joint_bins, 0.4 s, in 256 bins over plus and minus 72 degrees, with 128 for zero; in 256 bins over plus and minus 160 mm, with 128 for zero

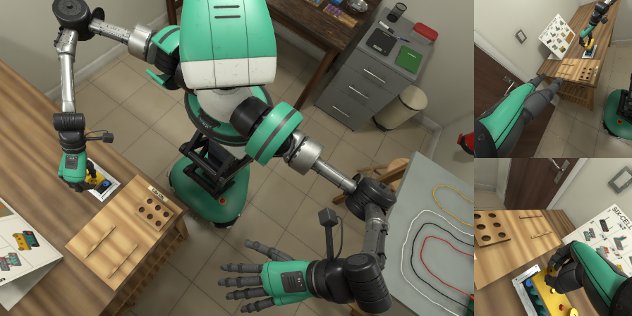R joints 122 67 -121 121 -100 44 -155, 478 -178 966, -1 1 -100, 84 54 0, 16, tips 16 32 124, 21 64 126, 4 62 125, -12 57 122, -27 59 109. L joints 51 96 -6 101 124 -99 -12, 342 387 1223, -17 -9 -98, -79 61 8, 49, tips 69 -87 87, 34 -146 93, 6 -157 98, -23 -147 95, -49 -123 82. Torso joints 260. Base. Camera 439 268 1798, -39 -15 -91, -62 77 14

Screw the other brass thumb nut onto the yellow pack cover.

128 128 128 127 128 128 127 4 128 128 128 128 128 128 128 128 128 128 128 128 128 128 128 128 128 128 128 128 128 128 131 128 128 128 128 128 128 128 128 128 128 128 128 128 128 128 128 128 128 128
